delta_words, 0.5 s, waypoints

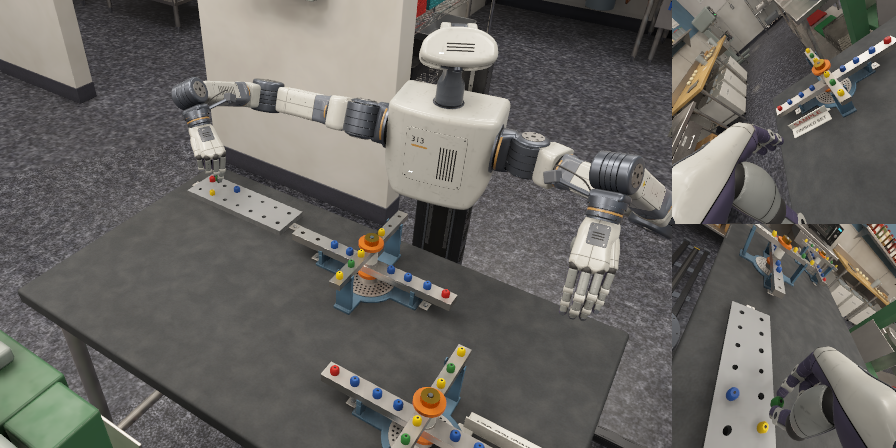R -300 887 1351, 0 100 -2, 49 -1 -87, 3, tips 15 33 124, 16 58 125, 6 44 65, -10 42 58, -21 41 52. L 441 759 797, 0 100 0, 41 0 91, 96, tips 15 12 123, 21 -106 124, 4 -106 125, -13 -107 122, -28 -104 102. Base. Camera 971, 1 61 79, 100 -2 0

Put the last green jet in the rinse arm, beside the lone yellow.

R right 117 up 30 near 64 ccw 6 close 3t501508498i501492498m500500500r500500500l500500500 B500500500
